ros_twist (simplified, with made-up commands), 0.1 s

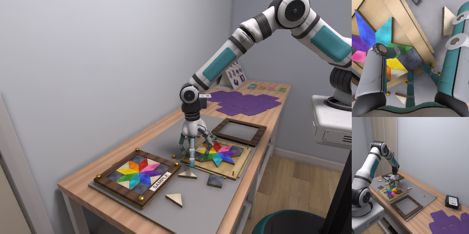R 558 265 47, -14 1 -99, 99 -8 -14, 62, tips 0 -39 147, 113 -37 129, 23 32 146, -23 32 147, -112 -37 130. Base. Camera 296 937 520, 43 -81 -40, -89 -46 -3

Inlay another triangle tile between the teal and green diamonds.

twist: {linear: {x: 0.000, y: 0.002, z: 0.061}, angular: {x: 0.06, y: -0.26, z: 0.00}}
gripper: {position: 0.062}
thumb: {thumb_x: 0.000, thumb_y: 0.000, thumb_z: 0.000}
index: {index_x: 0.000, index_y: 0.000, index_z: 0.000}
middle: {middle_x: 0.000, middle_y: 0.000, middle_z: 0.000}
ring: {ring_x: 0.000, ring_y: 0.000, ring_z: 0.000}
little: {little_x: 0.000, little_y: 0.000, little_z: 0.000}
cmd_vel: {linear: {x: 0.000, y: 0.000}, angular: {z: 0.00}}
